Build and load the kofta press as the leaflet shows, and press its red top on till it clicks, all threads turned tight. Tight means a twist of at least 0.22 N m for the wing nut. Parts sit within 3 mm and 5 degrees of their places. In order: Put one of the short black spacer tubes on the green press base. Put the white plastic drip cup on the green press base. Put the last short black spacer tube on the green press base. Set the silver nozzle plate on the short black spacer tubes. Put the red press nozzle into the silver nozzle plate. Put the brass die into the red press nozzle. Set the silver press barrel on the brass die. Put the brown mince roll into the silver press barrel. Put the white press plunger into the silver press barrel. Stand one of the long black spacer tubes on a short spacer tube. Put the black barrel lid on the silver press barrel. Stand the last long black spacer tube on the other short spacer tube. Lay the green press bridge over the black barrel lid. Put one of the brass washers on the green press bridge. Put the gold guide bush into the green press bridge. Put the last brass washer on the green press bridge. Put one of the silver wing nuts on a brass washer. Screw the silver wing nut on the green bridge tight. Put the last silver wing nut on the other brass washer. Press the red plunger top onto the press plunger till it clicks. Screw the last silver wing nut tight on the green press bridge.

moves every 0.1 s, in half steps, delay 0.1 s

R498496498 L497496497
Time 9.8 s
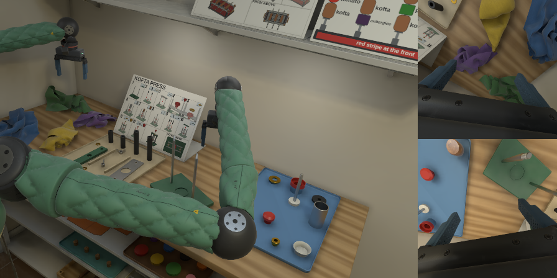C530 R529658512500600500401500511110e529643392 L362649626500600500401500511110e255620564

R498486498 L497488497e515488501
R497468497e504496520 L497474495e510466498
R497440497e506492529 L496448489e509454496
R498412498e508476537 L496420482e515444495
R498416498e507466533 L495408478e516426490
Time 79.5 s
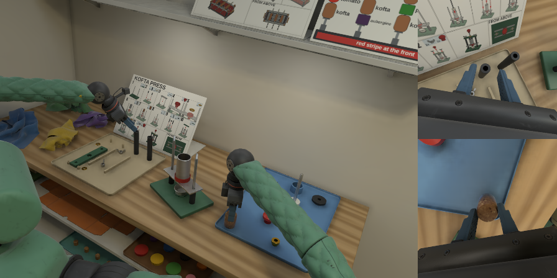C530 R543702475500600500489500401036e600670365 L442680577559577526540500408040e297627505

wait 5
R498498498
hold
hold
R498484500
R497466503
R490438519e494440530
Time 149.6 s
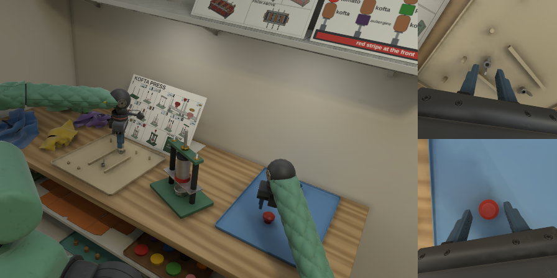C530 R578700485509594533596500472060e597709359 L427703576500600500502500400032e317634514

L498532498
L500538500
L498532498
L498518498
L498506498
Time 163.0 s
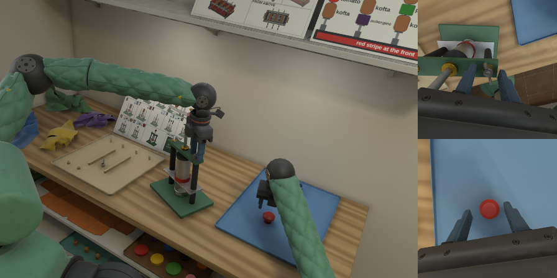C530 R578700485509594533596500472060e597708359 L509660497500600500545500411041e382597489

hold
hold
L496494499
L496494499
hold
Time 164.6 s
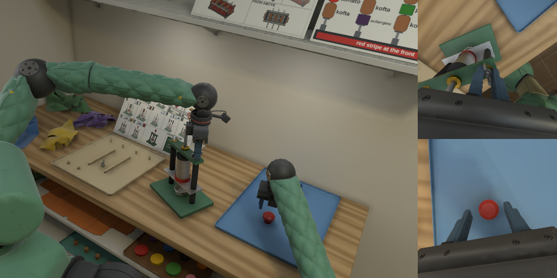C530 R579700485509594533596500472060e597708359 L509659497500600500488500401015e382605496

L496498501500604500500e517554529
L496498501500606500500
L496498501500602500500
L496498501500564500500
L496498501500528500500
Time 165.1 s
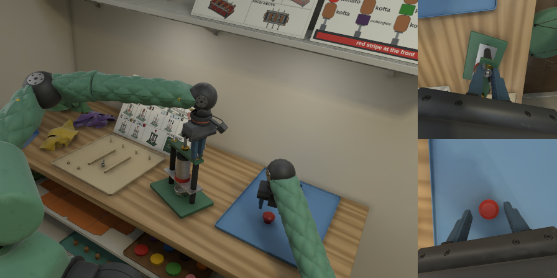C530 R578700485509594533596500472060e597708359 L509659497500600500416500446016e383616502

hold
hold
L496498501502506500519
hold
L496498501500504500500
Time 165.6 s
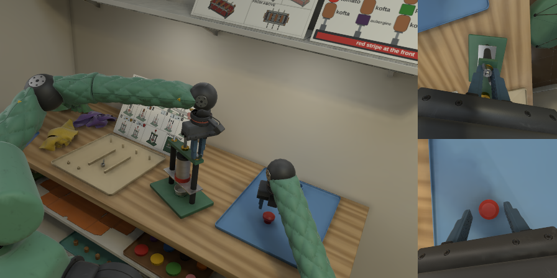C530 R578700485509594533596500472060e597708359 L509659497500600500413500450026e383616503

hold
L499492496
L499480496
L493466495502498500500
L468450493500478498500e485470489
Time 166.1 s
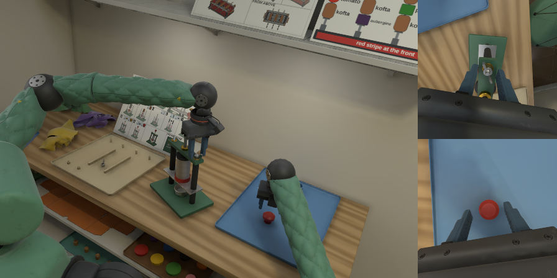C530 R578700485509594533596500472060e597708359 L509657497500600500413500451035e383615502

L441440492500454498500
L413456503500434500500
L401488515500426500496
L399516532500422500500
L397536543500420500500e411488503
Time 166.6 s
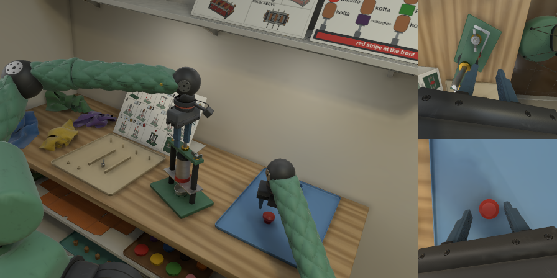C530 R578699485509594533596500472060e597708359 L490649499500600500448501415031e361604501

L400550546500424500500e415494504
L402554548498428500500e421500505
L405558551498430500500
L409560550500432500500
L407564553500432502500
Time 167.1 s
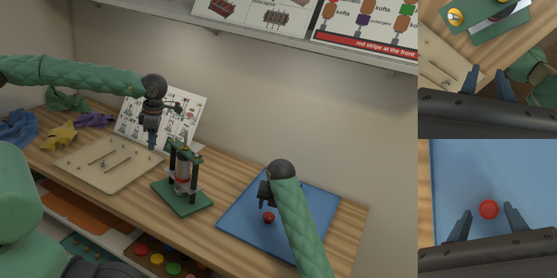C530 R578700485509594533596500472060e597708359 L465664512500600500514500401031e336603501

L411560550500434502500e440508499
L409562554500430500500e440508497
L411560554502432500500e444510496
L410562558500432500500e448514497
L413562560500432500500
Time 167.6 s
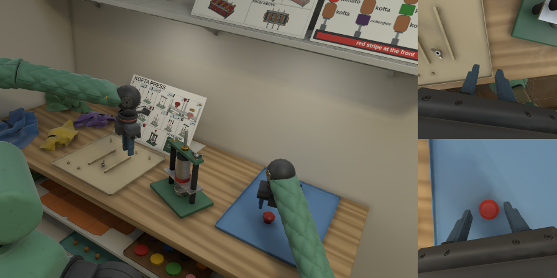C530 R578700485509594533596500472060e597709359 L441682527500600500570500428031e317605498

L417560559500434500500
L419560561500434502500
L423558562500436502500
L433552558502442500500e482514504
L450538542502458500500
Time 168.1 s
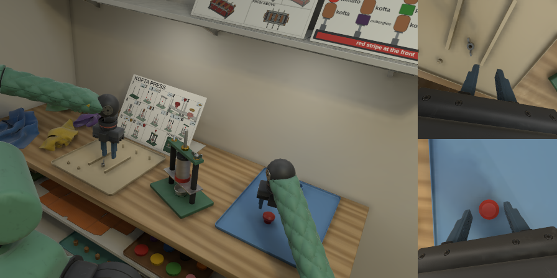C530 R578700485509594533596500472060e597709359 L420698543500600499598500481031e306609498

L467522526500474502500
L484510512500486502500
hold
hold
hold
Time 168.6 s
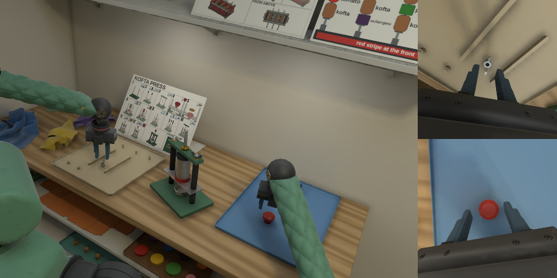C530 R579700485509594533596500472060e597709359 L415703548499600500600501499031e305609497

hold
hold
L500498498
hold
L500498498
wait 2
L498508498
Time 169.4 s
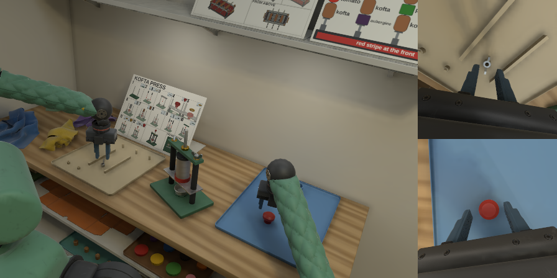C530 R578700485509594533596500472060e597709359 L415703548499600500600501498031e305609498

L498518498
L496532501
L496538501
L498532498500500498500
L500520498
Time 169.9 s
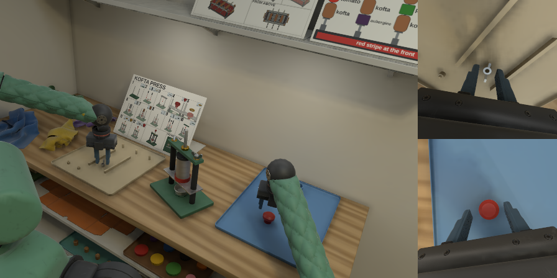C530 R578700485509594533596500472060e597709359 L415711549500600499600500498031e306613500

L498506498
hold
L498496498502500500478
hold
hold
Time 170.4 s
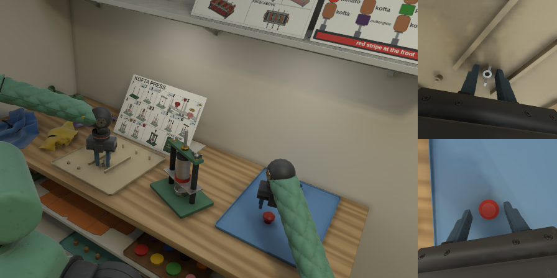C530 R578700485509594533596500472060e597709359 L414712549500600500600500498030e305613500

hold
hold
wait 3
L500480498
L503462497
L520440489e525478494
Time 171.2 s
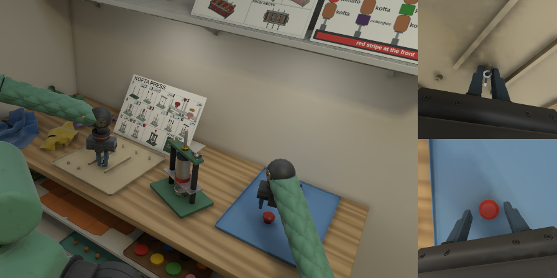C530 R578700485509594533596500472060e597709359 L415710549500600500600500498016e305612499

L543426482500502500500e542470495
L564418476e557468498
L574418474e566470500
L576424471e569474499
L578424471500502500500e571474499
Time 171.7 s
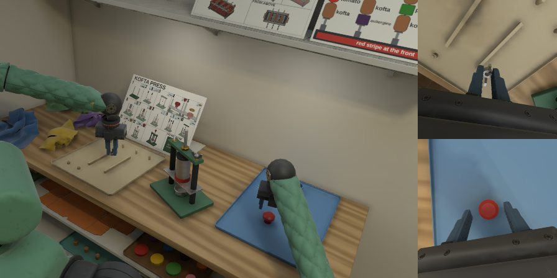C530 R579700485509594533596500472060e597709359 L430691544500600500600500498016e318602497

L577428469e571478499
L577428469e575478496
L581426468500502498500e579480495
L581428466e581480495
L583432466e583484494
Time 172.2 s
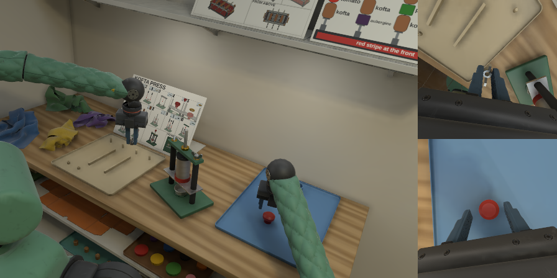C530 R579700485509594533596500472060e597708359 L451672536500600500600500496016e335594494

L585434465e588486491
L583436468500502500500e588488491
L585438465e590490489
L587446465e594496488
L583456468e592502488
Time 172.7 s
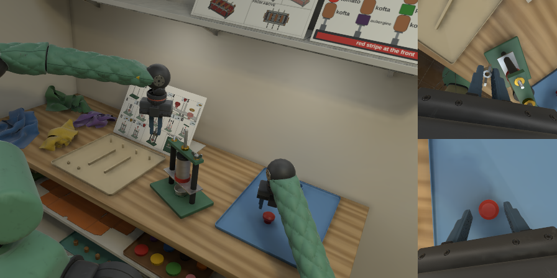C530 R579700485509594533596500472060e597708359 L474656527500600500600500495016e355589489

L566470475
L543486482
L519496492
hold
L496496499
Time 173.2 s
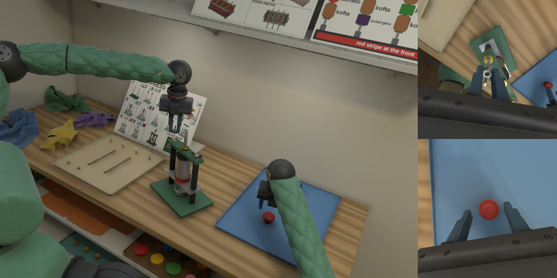C530 R578700485509594533596500472060e597708359 L488651523500600500600500495016e365589487

hold
hold
hold
R498506498 L499502506500502500500
R498518498 L499510513
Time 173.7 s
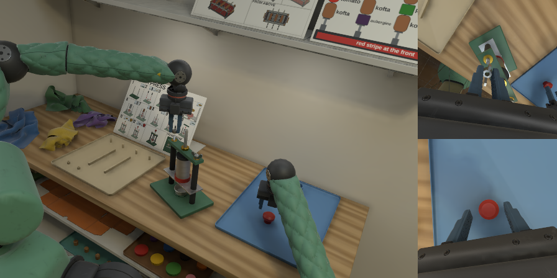C530 R579700485509594533596500472060e597709359 L488651523500600500600500495016e365589488

R500532498 L498516511
R500538498 L498516502
R499532496 L497514497
R497518497500500498473 L497514497
R498506498 L496514499
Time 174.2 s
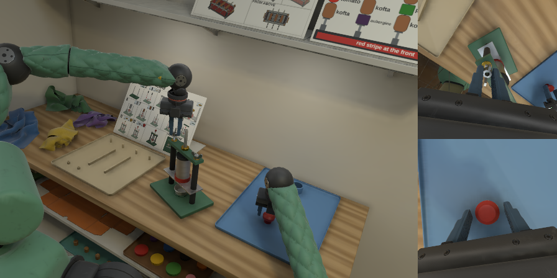C530 R579709484509594533596500472060e595716358 L488656525500600500600500494016e366591489

L498514498
hold
hold
hold
hold
hold
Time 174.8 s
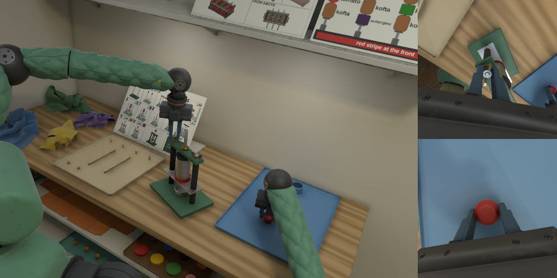C530 R579709485510594533596500472043e595716358 L488658525500600500600500494016e366592490

L500496498498500500525
hold
hold
hold
hold
hold
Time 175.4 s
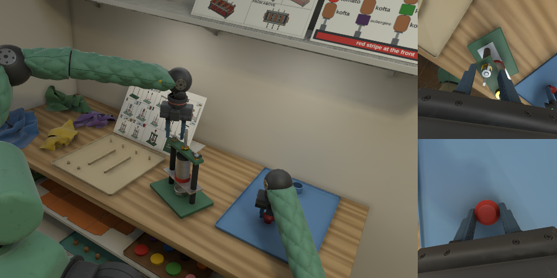C530 R579709485510594533596500472043e595716357 L488658525499600499600501494041e366592490

L489498488502500500500
L478498472
L468496466502500498500
L465496473
L463498488
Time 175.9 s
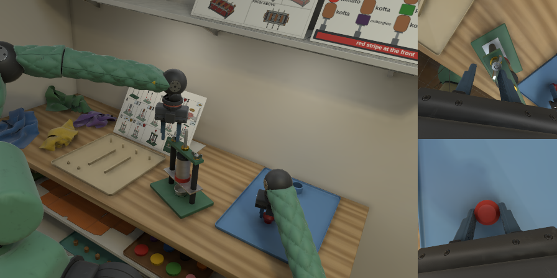C530 R579709485510594533596500472043e595716358 L482658519500600500600500494041e359589489

L464498504e487502505
L470498521
L477496534
L488498541
L501498545
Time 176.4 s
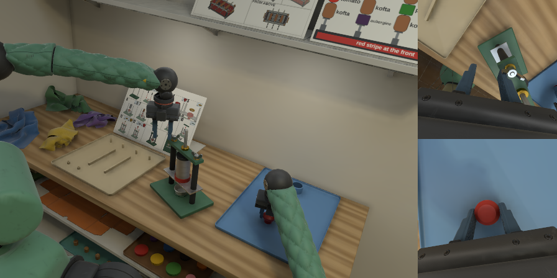C530 R579709484510594533596500472043e595715357 L477658525501600500600499494041e354590490

L516500537
L527498523
L532496507
L533496493
L527498476
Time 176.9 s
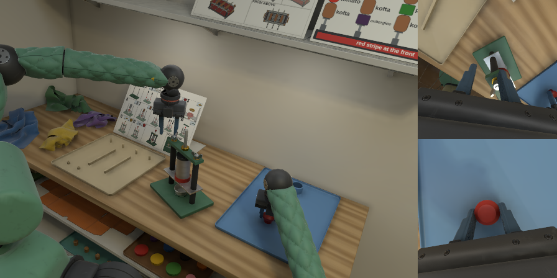C530 R579709485510594533596500472043e595716358 L483659530500600500600500494040e362593492

L519498463
L505498456
L492498453
L479496460e494490491
L469496470
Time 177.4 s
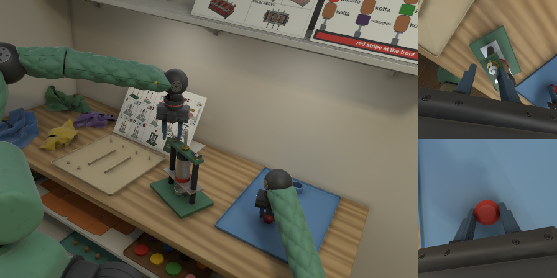C530 R579709485510594533596500472043e595716358 L484659521500600500600500494041e361590489

L464496487
L462498504
L468498521
L475498534
L488498541
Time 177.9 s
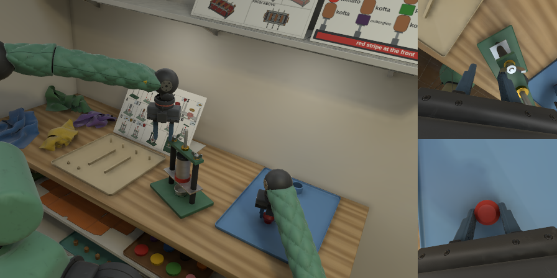C530 R579709484510594533596500472043e595715357 L477659523500600500600500494041e354590489

L503498544
L516498537
L526498525
L532498507
L533498493
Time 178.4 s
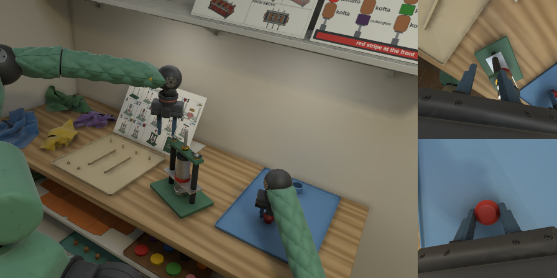C530 R579709485510594533596500472043e595716358 L482659531500600500600500494040e361593492

L527498476
L519496463
L505496456
L492498453e504490491
L479498460
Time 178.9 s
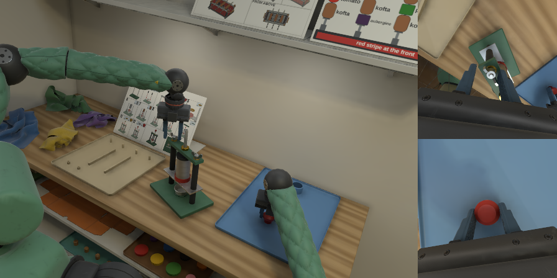C530 R579709485510594533596500472043e595716358 L486659523500600500600500494041e363591489

L469496470
L463496490
L462498506
L468498521
L477498534
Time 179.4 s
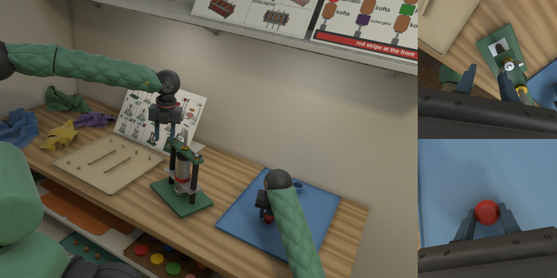C530 R579709485510594533596500472043e595715357 L478659521501600500600499494041e355589489

L490498541
L503498544
L514498538
L526496525
L532496507
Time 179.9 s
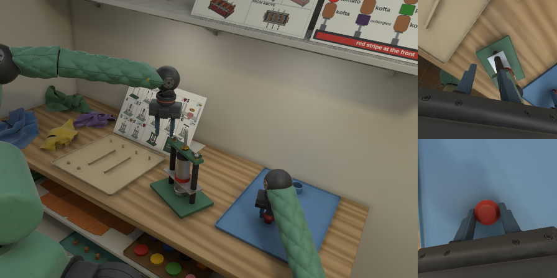C530 R579709485510594533596500472043e595715357 L480660531500600500600500494041e359593492

L533496491
L527498476
L519498463
L505496456e516492490
L492496453e504488489
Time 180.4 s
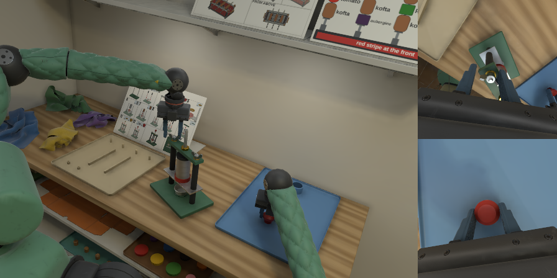C530 R579709485510594533596500472043e595715358 L486660525500600500600500494041e364592490

L479496460
L469496472
L463498490
L462498504
L467498519
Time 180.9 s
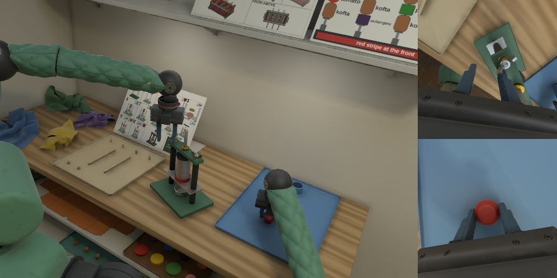C530 R579709485510594533596500472043e595715357 L479660519501600500600499494041e356589489

L477496534
L490496541
L503498544
L514498538
L526498527
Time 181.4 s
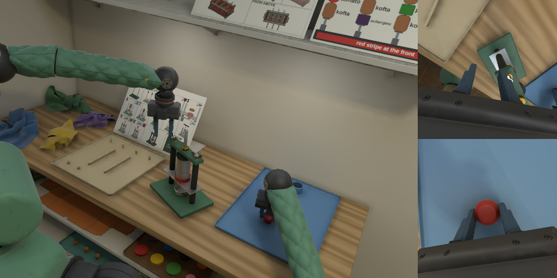C530 R579709485510594533596500472043e595715357 L478660530500600499600500494041e357593492

L532496507
L533496491
L527496476
L519498463
L505498456e516492490
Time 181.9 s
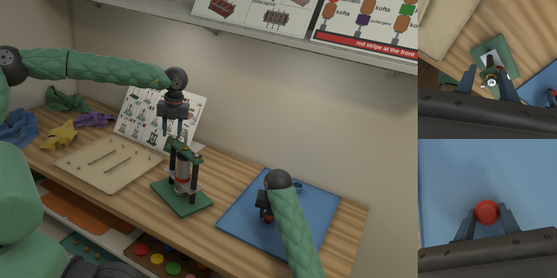C530 R579709485510594533596500472043e595716358 L486660527500600500600500494040e364593491

L492496453
L494496473
L508496509
L516498525
L509500514
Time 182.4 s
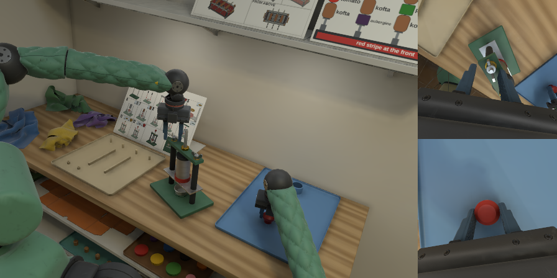C530 R579709484510594533596500472043e595715357 L487660524500600500600500494041e365592490

hold
hold
hold
L498496498
L498496498500500500468
hold
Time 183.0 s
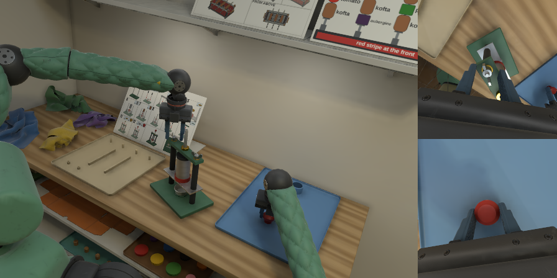C530 R579709485510594533596500472043e595715358 L488660525500600500600500494041e365592490

hold
hold
L498498498500506500500
L500498498500542500493
L500498498500582500500
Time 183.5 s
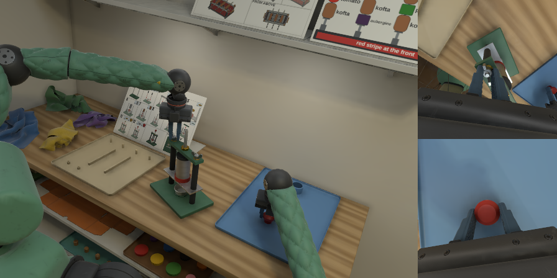C530 R579709485510594533596500472043e595716358 L488659525500600500599500489015e365594492

L498496498500600500500e505550542
L498496498500608498500
L500496498500606498500
L498496498500604498500e510554535
L500496498500604498500
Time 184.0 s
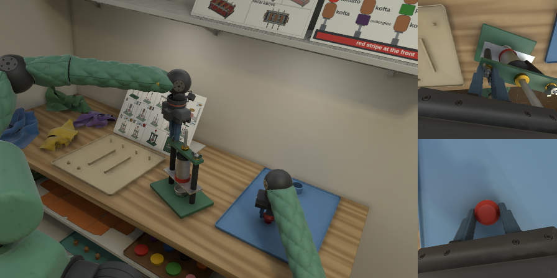C530 R579709485510594533596500472043e595715357 L488660525500600500552500415015e363605501

L498496498500602500500
L498496498500564500500
hold
L498496498500508500500
hold
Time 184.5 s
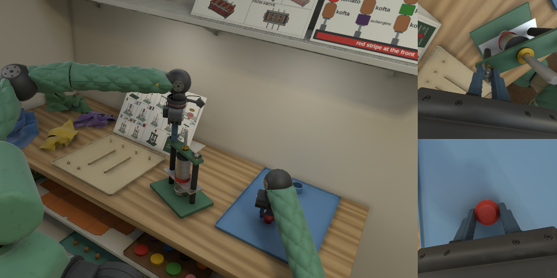C530 R579709485510594533596500472043e595716357 L488660525500600500499500400016e362611505

hold
L498496498500506500519
hold
hold
hold
R498494498 L498496498
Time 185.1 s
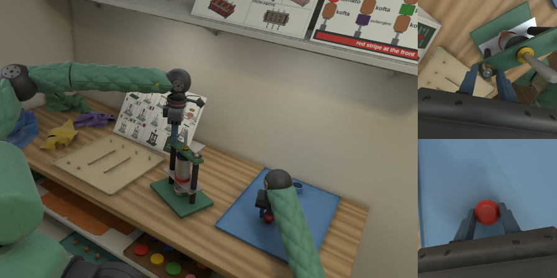C530 R579709485510594533596500472043e595716357 L488659525500600500497500400035e362611505

R496480499 L498482498
R492460500 L497468497501500496500
R473434508500498500500 L496462491501496484500e485494499
R450414517500496500500 L495464487500492471500
R437404522500494500500 L493472485501490465500
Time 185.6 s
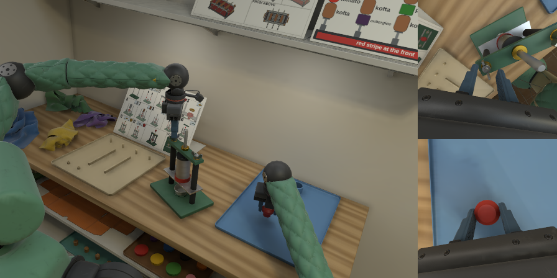C530 R574697487510594533596499474043e598700360 L488653523510599500500500400035e356609504

R433410521500494500500 L495484485501490465500
R433416521500494502500 L499488484501490465500
R431416523500494502500e490326508 L501490484501490465500
R425414524500492502500e479330517 L501490484503490465500
R421414523500492500500 L498492482503490465500
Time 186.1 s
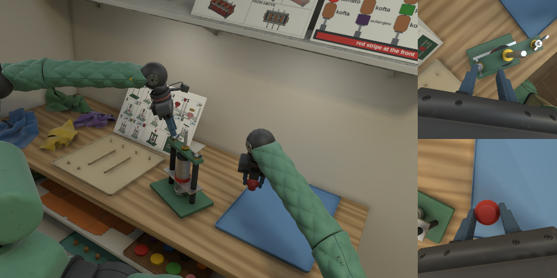C530 R556675493508594533598499479043e598655362 L488650520541591504509500400035e339613507

R421414523502494500500 L498494480504490462500
R419416524502494502500 L498496480504490462500
R419416524500492502500 L500496480505490464500
R419416524500492500500 L500498482506490464500
R416418526502494500500 L500498482508490463500
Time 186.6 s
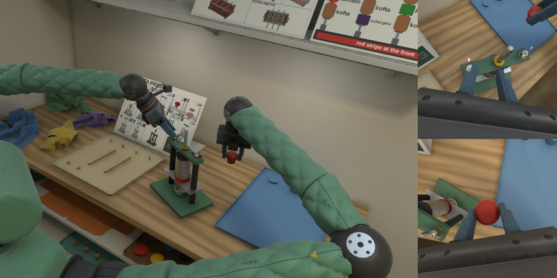C530 R535653500506594533599499485043e587621370 L488650515568572513519500402035e324616507

R413424525502494500500 L498496480508490463500
R409428526500492502500 L498496480508490463500
R407434526500492502500 L498498480508490463500
R406446529500492500500 L498498480509490465500
R402460529500492500500 L498500480509490465500
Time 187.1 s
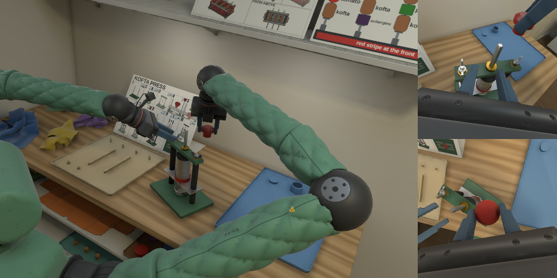C530 R511636507504594534600499491043e573599380 L488650510585546525528500404035e315618507

R418478526 L502502483511490465500
R445494518502496500500 L508502488511490467500e513622552
R471500508 L521504493509492474500e526602544
L529502500507496484500
R499496494500500502500 L521498504
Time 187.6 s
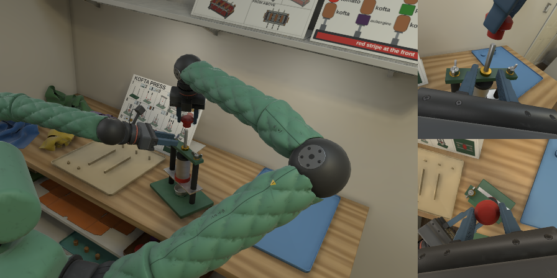C530 R498634512503594534600499495043e566592387 L492651508592522534535500406035e319641517

hold
hold
L496498499500500498500
hold
hold
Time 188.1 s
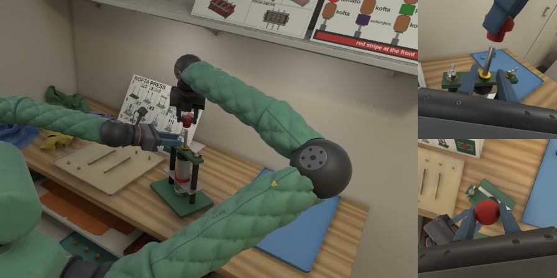C530 R498634512502594534600500495043e566592387 L493652509592521534535500406035e320643517

R500496498
hold
R497498497 L500498500
R495506497 L509500502
R495512497 L520502506
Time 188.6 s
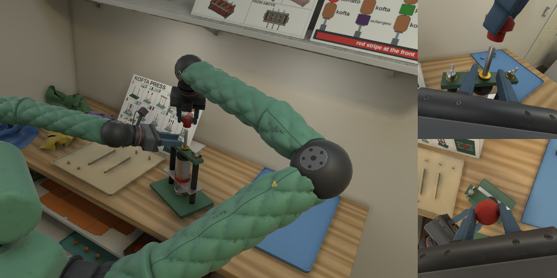C530 R498635511502594534600500495043e566592387 L494652509592521534535500406035e321644518

R497512497 L531504510
R498510498 L531504510e534504507
R498510498 L522502506e526502505
R497510497 L511498504500500500471
R497510495 L504498501
